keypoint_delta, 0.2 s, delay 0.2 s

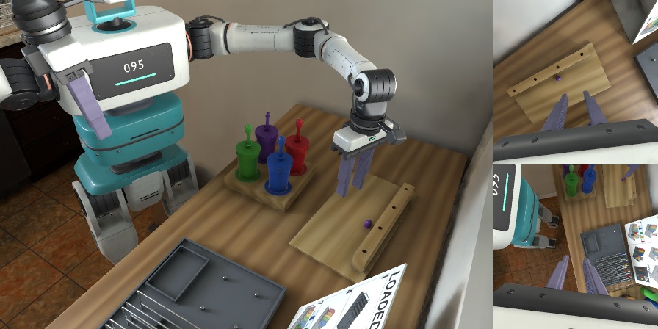R -257 350 553, 15 98 10, 59 0 -81, 36. L 245 579 651, 0 100 1, -84 0 -54, 40. Base. Camera 1578, 0 62 79, 100 -1 0

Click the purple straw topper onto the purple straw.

R500500500500500500500500500 L558572505510500487492500509 B500500500
